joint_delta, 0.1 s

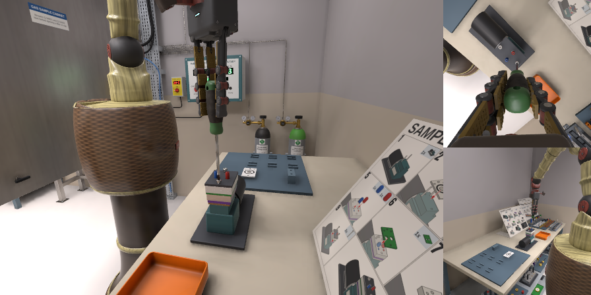R joints 53 16 30 82 1 52 -88, 399 -483 297, 0 1 -100, 57 -82 0, 30. Torso joints 412. Camera 426 -908 336, -4 96 -28, 100 3 -3

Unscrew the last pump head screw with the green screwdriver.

R498504498498493505226470
